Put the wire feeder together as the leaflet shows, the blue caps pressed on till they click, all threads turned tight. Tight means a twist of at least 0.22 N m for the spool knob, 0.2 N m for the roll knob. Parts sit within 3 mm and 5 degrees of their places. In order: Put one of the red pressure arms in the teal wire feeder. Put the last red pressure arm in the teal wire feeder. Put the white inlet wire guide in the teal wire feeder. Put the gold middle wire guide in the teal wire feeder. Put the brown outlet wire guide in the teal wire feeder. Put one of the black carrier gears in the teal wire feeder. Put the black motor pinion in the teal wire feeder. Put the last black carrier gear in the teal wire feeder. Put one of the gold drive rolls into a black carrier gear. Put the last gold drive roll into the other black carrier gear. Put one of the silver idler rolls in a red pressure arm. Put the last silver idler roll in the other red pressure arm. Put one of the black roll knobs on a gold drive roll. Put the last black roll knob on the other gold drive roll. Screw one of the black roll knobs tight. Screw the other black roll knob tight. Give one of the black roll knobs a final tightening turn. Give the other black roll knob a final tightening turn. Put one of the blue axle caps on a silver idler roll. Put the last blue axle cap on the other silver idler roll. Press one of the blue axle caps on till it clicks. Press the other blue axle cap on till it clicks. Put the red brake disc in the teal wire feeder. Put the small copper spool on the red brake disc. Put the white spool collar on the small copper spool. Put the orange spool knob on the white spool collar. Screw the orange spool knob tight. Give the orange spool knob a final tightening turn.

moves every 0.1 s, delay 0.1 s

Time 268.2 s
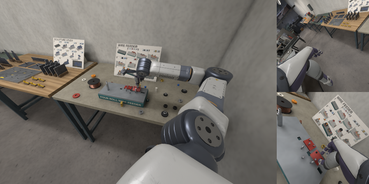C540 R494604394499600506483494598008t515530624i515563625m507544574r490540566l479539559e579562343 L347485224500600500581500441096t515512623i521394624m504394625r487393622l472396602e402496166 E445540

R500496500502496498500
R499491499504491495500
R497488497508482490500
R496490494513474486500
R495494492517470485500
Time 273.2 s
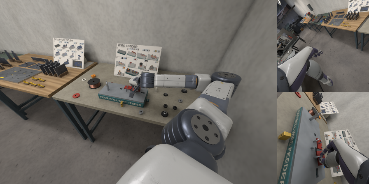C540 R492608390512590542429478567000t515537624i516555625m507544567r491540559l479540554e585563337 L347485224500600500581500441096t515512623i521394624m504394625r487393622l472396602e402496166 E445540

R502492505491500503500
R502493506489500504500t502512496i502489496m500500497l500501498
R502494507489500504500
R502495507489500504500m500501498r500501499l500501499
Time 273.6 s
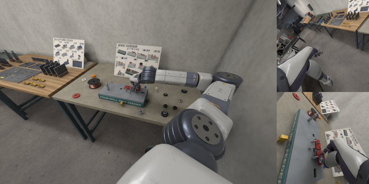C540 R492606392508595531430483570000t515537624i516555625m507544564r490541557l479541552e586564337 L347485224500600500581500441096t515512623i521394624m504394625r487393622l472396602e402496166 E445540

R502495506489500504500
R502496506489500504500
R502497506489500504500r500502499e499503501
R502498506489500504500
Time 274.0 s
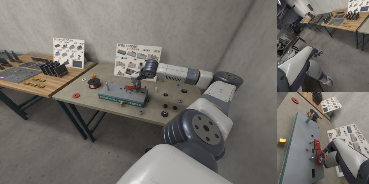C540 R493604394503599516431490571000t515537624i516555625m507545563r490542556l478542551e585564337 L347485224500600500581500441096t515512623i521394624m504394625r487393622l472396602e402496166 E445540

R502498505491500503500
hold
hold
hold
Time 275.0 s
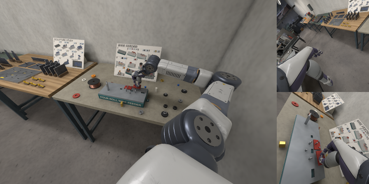C540 R493604395499600507432494573000t515537624i516555625m507545563r490543556l478542551e585564337 L347485224500600500581500441096t515512623i521394624m504394625r487393622l472396602e402496166 E445540

R500504499503510502500
R500503499503510501500
R500501499503506501500
hold
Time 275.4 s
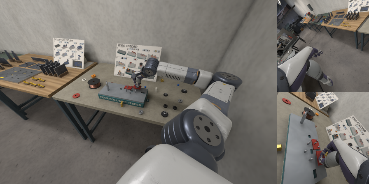C540 R493605395498599511442490581000t515537624i516555625m507545563r490543556l478542551e585564337 L347485224500600500581500441096t515512623i521394624m504394625r487393622l472396602e402496166 E445540

R500500500
hold
hold
R500500500
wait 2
R500500500
R500501500500498499500
R500503500
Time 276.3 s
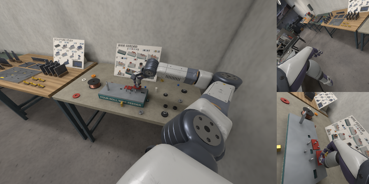C540 R493605395498599511441490580000t515537624i516555625m507545563r490543556l478542551e585564337 L347485224500600500581500441096t515512623i521394624m504394625r487393622l472396602e402496166 E445540

R500504500500498499500
R500504500
R500505500
R500506500
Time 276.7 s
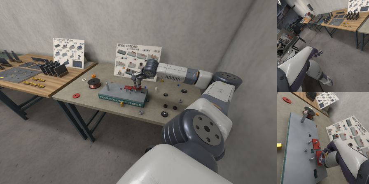C540 R493607395499599511439490579000t515537624i516555625m507545563r490543556l478542551e585564337 L347485224500600500581500441096t515512623i521394624m504394625r487393622l472396602e402496166 E445540

R500506499
R500506500
R500506500
R500505500
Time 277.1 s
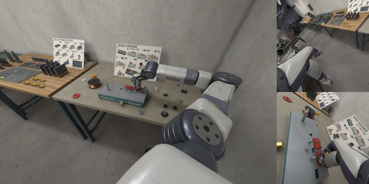C540 R493609395499599511440490579000t515537624i516555625m507545563r490543556l478542551e585564337 L347485224500600500581500441096t515512623i521394624m504394625r487393622l472396602e402496166 E445540

hold
hold
hold
Rt502506498i501494498
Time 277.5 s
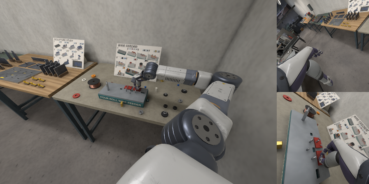C540 R493610395499599511440490579000t515537624i516555625m507545563r490543556l478542551e585564337 L347485224500600500581500441096t515512623i521394624m504394625r487393622l472396602e402496166 E445540

Rt500499500i500499500
Rt500498500i500502500
Rt500497500i500503500
hold
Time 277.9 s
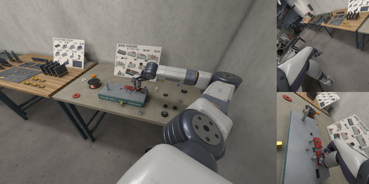C540 R493610395499599511440490579000t515535624i516556626m507545563r490543556l478542551e585564337 L347485224500600500581500441096t515512623i521394624m504394625r487393622l472396602e402496166 E445540

hold
Ri499503500m500498503r500498504l500499503
Rm500499504r500499503
R502496500500502500500m500499507r500498507l501498506
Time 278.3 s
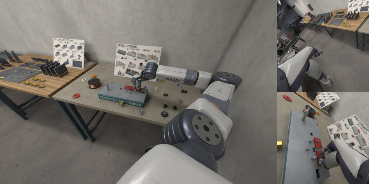C540 R493610395499599511440490579003t515534624i516560626m507544565r490542559l478541553e585564337 L347485224500600500581500441096t515512623i521394624m504394625r487393622l472396602e402496166 E445540

R504488501500504500500t500499501r500500504l500499503
R513483505499511500500r500500504l500500503
R526485509498521500500m499500502r500500502l500500502e504506495
R538490513497531500500m499500502r500500502e505507494
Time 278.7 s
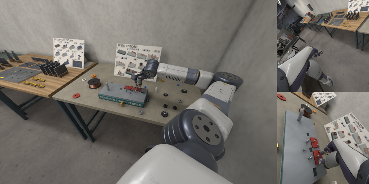C540 R498605396500599510452491587004t515533625i516561626m507543571r490541564l478540557e586564336 L347485224500600500581500441096t515512623i521394624m504394625r487393622l472396602e402496166 E445540

R543495515496538501500m500500502e502504497
R544499516496542501500m500500502r500499501l501500501
R545502516496544502500m500500502r500499501
R545505515496542502500
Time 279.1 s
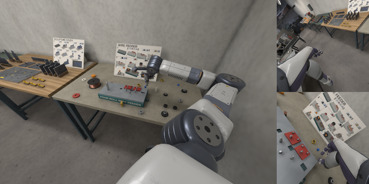C540 R515604402502600504504496600004t515533625i516561626m506543573r490541565l479540559e587565335 L347485224500600500581500441096t515512623i521394624m504394625r487393622l472396602e402496167 E445540

R543507514497538502500r500500501l500499501e499501501
R537510512498529501500
R527511510499519501500
R517511506499510500500
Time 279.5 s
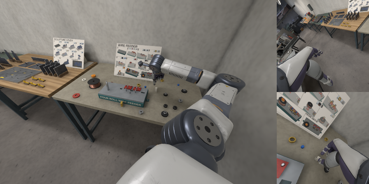C540 R529606406500600500541500591004t515533625i516561626m506543574r490541566l479539560e587565335 L347485224500600500581500441096t515512623i521394624m504394625r487393622l472396602e402496167 E445540

R509509503
R504507501
hold
R500501500
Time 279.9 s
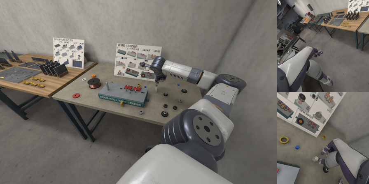C540 R532610407500600500546500589004t515533625i516561626m506543574r490541566l479539560e588565334 L347485224500600500581500441096t515512623i521394624m504394625r487393622l472396602e402496167 E445540

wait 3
R499508499500499500500t500496500i499504500
R499516498501498500500
R499522499501498500500
R500521499i500502500
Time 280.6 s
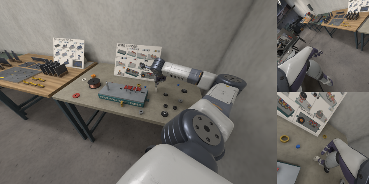C540 R532614407500600500545500589009t515529625i515564626m506543574r490541566l479539560e588565334 L347485224500600500581500441096t515512623i521394624m504394625r487393622l472396602e402496167 E445540

R500517500500499500500
R500512500
R500506500
hold
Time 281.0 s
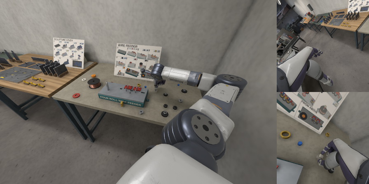C540 R532619407500600500544500590010t515529625i515565626m506543574r490541566l479539560e588565334 L347485224500600500581500441096t515512623i521394624m504394625r487393622l472396602e402496167 E445540

hold
Rt500506500i500495500
hold
Rt500506500i500494500
Rt500506500i501494500
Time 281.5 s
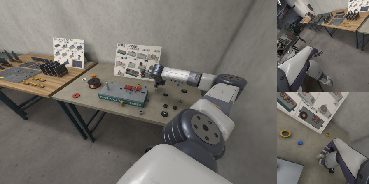C540 R532620407500600501544499590003t515534625i515561626m506543574r490541566l479539560e588565334 L347485224500600500581500441096t515512623i521394624m504394625r487393622l472396602e402496167 E445540

Rt500505500i501494500
Rt501504498i501495498
R500501500t501509496i501490496m500500498r500500498l500501498
Rt501515494i502486494m500500497r500500497l501500497
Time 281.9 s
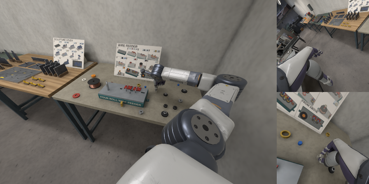C540 R532620407500600501544499590001t515535625i516559626m506543574r490541566l479539560e588565334 L347485224500600500581500441096t515512623i521394624m504394625r487393622l472396602e402496167 E445540

R500498500m500500497l501501497
R498487500500500501500t502515495m500500497r500500497l501501497e499504500
R493474499499499502500m500500497r500500497e497504502
R477464498498498504500m500500497r500500497l500500498e491500510
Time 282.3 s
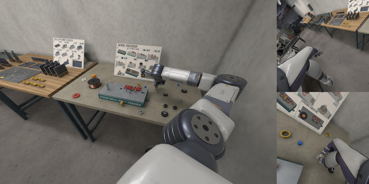C540 R531617406499600500544500590000t515536624i516558625m506544570r490541562l479540556e588566334 L347485224500600500581500441096t515512623i521394624m504394625r487393622l472396602e402496166 E445540

R460460496497496506500m500500497r500500497l500500498
R444464495496495507500
R437471495496495508500m500500497r500501497l500501498
R432479494495495509500
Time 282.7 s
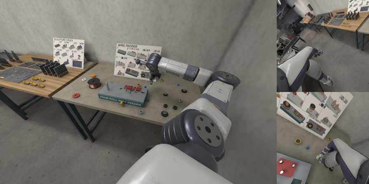C540 R515603405492600496539507592000t515536624i516558625m506544567r490540559l479540554e579561343 L347485224500600500581500441096t515512623i521394624m504394625r487393622l472396602e402496167 E445540

R431484494495495510500m500500497l500501498
R430491493494495509500r499501498
R430497493495495509500
R435504494495495507500m500501499r499501499e459482520
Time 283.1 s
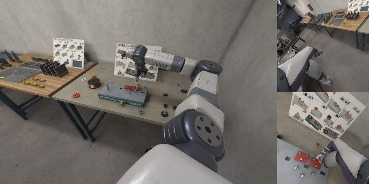C540 R487597402480597488531518593000t515536624i516558625m507544564r490542556l478541551e564554354 L347485224500600500581500441096t515512623i521394624m504394625r487393622l472396602e402496167 E445540

R444509495496496506500e463485516
R460513497498498504500
R476514497499499503500
R489513499
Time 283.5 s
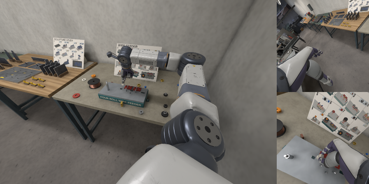C540 R467601401474595483526524594000t515536624i516558625m507545563r490542556l478541551e553550358 L347485224500600500581500441096t515512623i521394624m504394625r487393622l472396602e403496166 E446540

R496509500
R499505500
hold
hold
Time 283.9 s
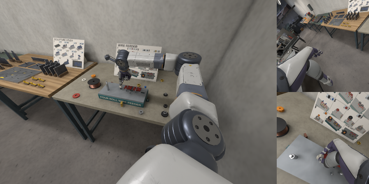C540 R465604400473595483525524594000t515536624i516558625m507545563r490542556l478541551e552551359 L347485224500600500581500441096t515512623i521394624m504394625r487393622l472396602e402496166 E445540

hold
hold
R500502500500501499500
R500504500501502499500
R500506500501503498500
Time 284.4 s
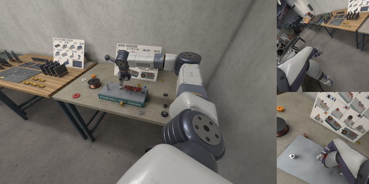C540 R465605400474595483526524594000t515536624i516558625m507545563r490542556l478541551e551551359 L347485224500600500581500441096t515512623i521394624m504394625r487393622l472396602e402496166 E445540

R500506500502502498500
R500505500
R500505500
R500504500
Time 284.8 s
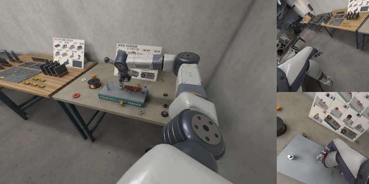C540 R465607400475596485528522593000t515536624i516558625m507545563r490542556l478541551e550551359 L347485224500600500581500441096t515512623i521394624m504394625r487393622l472396602e402496166 E445540

R500504500
R502502501
R504501502
R504500502501501498500
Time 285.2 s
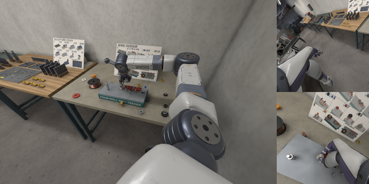C540 R466608401475596485528522593000t515536624i516558625m507545563r490542556l478541551e550551359 L347485224500600500581500441096t515512623i521394624m504394625r487393622l472396602e402496166 E445540

R501500500503501495500
R498500499505500493500
R496500498505500491500
R496500498506500491500
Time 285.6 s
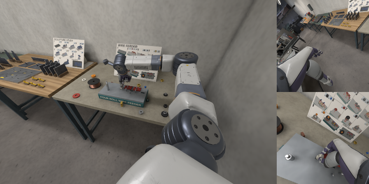C540 R466608401481598490530516594000t515536624i516558625m507545563r490542556l478541551e549551360 L347485224500600500581500441096t515512623i521394624m504394625r487393622l472396602e402496166 E445540

R496500497506500491500
R496501497506500491500t503514495r500501500
R496501498506500491500
R496501498505500491500e482494503
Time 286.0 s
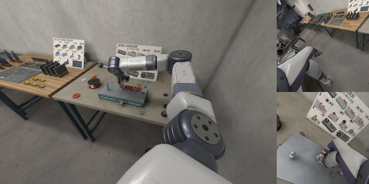C540 R465608400495600498531503595000t515536624i516558625m507545563r490543556l478541551e541549362 L347485224500600500581500441096t515512623i521394624m504394625r487393622l472396602e402496166 E445540

R496501498504500493500e486495502
R497502498503500496500e490495501
R499505499
R500505500
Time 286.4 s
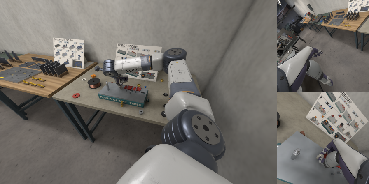C540 R464609399502600503531497595000t516536624i516558625m507545563r490543556l478541551e537547362 L347485224500600500581500441096t515512623i521394624m504394625r487393622l472396602e402496166 E446540

R500503500
hold
hold
hold
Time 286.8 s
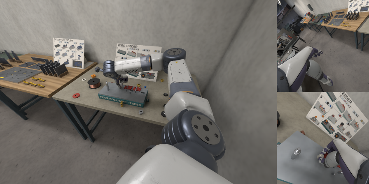C540 R464610399502600503531497595000t516536624i516558625m507545563r490543556l478541551e537548362 L347485224500600500581500441096t515512623i521394624m504394625r487393622l472396602e402496166 E445540

Rt502511496i502489496
Rt501504499i501496499
Rt500499500i500501500
Rt500497500i499503500
Rt500496500i499504500
hold
Rm500500502r500499502l500499501
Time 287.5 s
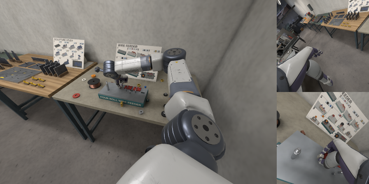C540 R464610399502600503531497595006t515532624i515562626m507545563r490543556l478541551e537548362 L347485224500600500581500441096t515512623i521394624m504394625r487393622l472396602e402496166 E445540

Rm500501504r500500504l500499504
R500499500m500499507r500499504l500499503
R500490498500495500500m500499504r500497504l501499505
R501481496500489500500m500498505r500498504l501499504
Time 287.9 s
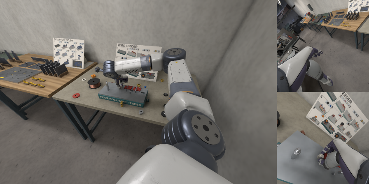C540 R464610399502600503531497595007t515531624i515563626m507544568r490542560l478540555e537547362 L347485224500600500581500441096t515512623i521394624m504394625r487393622l472396602e402496166 E445540

R502478488499476500500t500499500m500499504r500499505l501499504
R503483478499463500500l500500502
R505489472499455500500m500500502
R505495472499452501500m499501502l500500501
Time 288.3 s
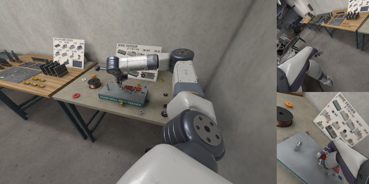C540 R465603394501600502495498600007t515531624i515563626m507543573r490540565l478539559e551549359 L347485224500600500581500441096t515512623i521394624m504394625r487393622l472396602e402496166 E446540

R504500473499451501500
R504502474499452501500
R504504473499452500500
R504506473499452500500
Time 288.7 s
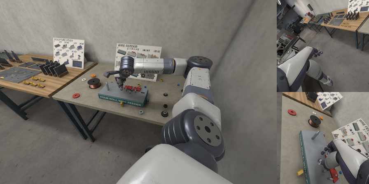C540 R466602383500600501436499576008t515530624i515563626m506544574r490540566l478539560e567556352 L347485224500600500581500441096t515512623i521394624m504394625r487393622l472396602e402496166 E445540

R503508473499455500500
R503511474499459500500
R503512478499469500500
R503512484499479500500
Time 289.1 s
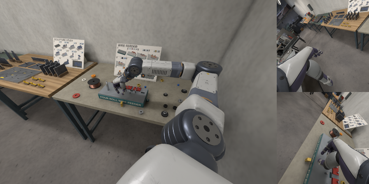C540 R467606372500600501404500528008t515530624i515563626m506544574r490540566l478539560e572558349 L347485224500600500581500441096t515512623i521394624m504394625r487393622l472396602e402496166 E445540

R502511489499489500500
R500509494
R500507497
hold
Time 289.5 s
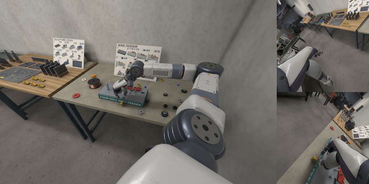C540 R468609369500600500401500515008t515530624i515563626m506544574r490540566l478539560e572558349 L347485224500600500581500441096t515512623i521394624m504394625r487393622l472396602e402496166 E445540

hold
hold
hold
R500509499t500498500i500502500
R500518499
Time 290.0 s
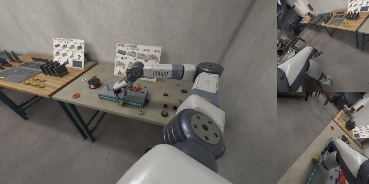C540 R468611368500600500401500515009t515530624i515563626m506544574r490540566l478539560e572558349 L347485224500600500581500441096t515512623i521394624m504394625r487393622l472396602e402496166 E445540

R501524499500500499500
R500522500
R500517500
R500511500
